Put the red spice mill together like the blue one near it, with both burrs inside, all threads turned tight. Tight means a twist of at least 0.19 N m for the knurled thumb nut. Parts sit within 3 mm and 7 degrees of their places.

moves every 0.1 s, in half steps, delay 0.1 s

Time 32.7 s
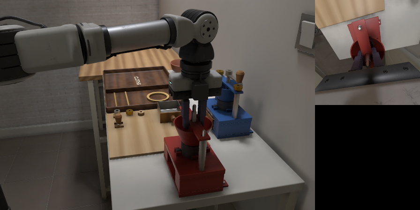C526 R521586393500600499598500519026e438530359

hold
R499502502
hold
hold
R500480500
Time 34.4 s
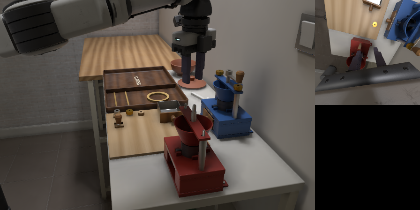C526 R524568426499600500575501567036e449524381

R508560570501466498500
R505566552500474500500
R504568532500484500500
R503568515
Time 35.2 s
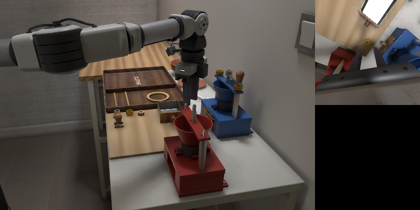C526 R525595440500600500557500582036e454538385

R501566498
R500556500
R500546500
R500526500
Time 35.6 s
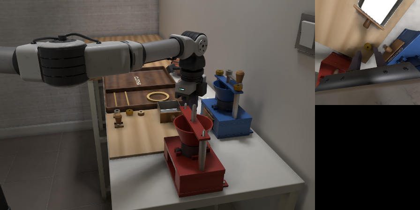C526 R525608440500600500557500582036e454544385

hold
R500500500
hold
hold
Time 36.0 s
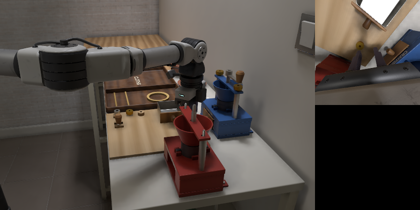C526 R525610440500600500557500582036e454545385

hold
R493494496
R484490494
R482496493
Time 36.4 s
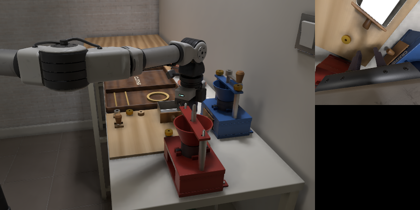C526 R524610440500600500557500582036e453544384

R485506495
hold
R497504500
hold
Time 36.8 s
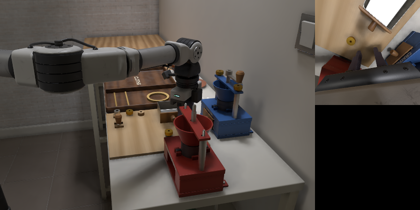C526 R522610439500600500557500582036e452544382

R500502500
hold
hold
hold
R487490497500494500500
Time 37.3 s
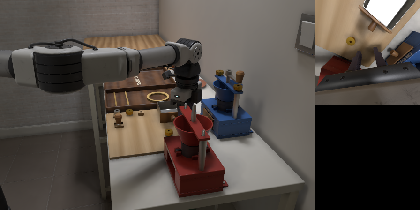C526 R522610439500600500557500582036e453544382

R472482492500490500500
R454486486500482500500
R441496483500478500500
R449508485500480500500
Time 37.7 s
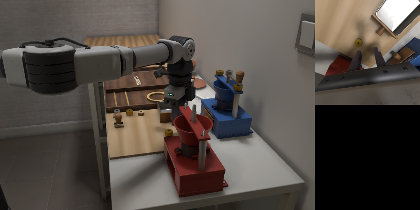C526 R513608437500600500547500588036e449542374

R468516491500486500500
R485514495
hold
hold
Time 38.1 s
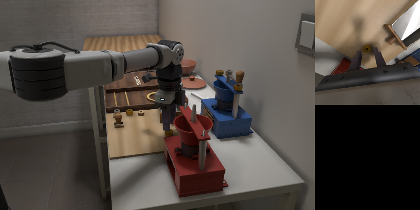C526 R509610435501600500541500591036e447543370

R500500500
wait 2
R498514499499500502500
R497528500
R499536502
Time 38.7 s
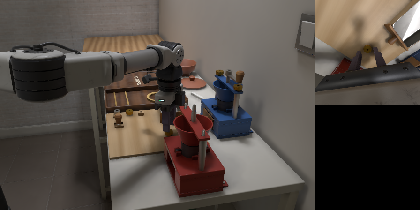C526 R509613435500600500541500591036e447544370

R500530500
R500518500
hold
hold
